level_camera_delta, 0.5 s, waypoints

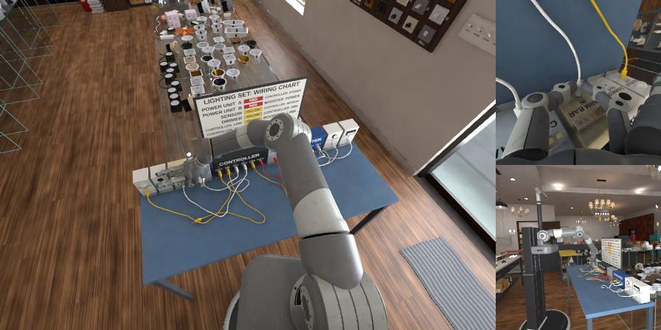R -302 918 553, -56 82 -12, -79 -57 -24, 5, tips 0 -14 175, 30 126 156, 0 14 177, -30 126 155. Base. Head 5 54. Camera 970, 0 81 59, 100 0 0

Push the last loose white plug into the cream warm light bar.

R497500513502500501495t500522489i500500500m500467482r500499501 B500500500
